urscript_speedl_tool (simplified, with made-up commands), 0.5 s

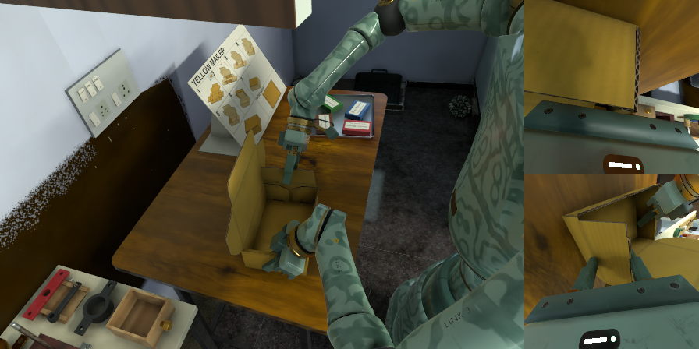R -11 627 620, -30 76 -58, -16 -64 -75, 54. L -75 704 424, -61 78 14, -23 -1 -97, 9. Base. Camera 730, -9 70 71, 99 13 0

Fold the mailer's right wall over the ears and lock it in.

right: speedl(in_tool([-0.003, 0.020, -0.016, -0.49, 0.06, 0.07]), a=5)
right: rq_move(61)
left: speedl(in_tool([0.000, 0.000, 0.000, 0.00, 0.00, 0.00]), a=5)
left: rq_move(255)
set_base([0.000, 0.000, 0.000])
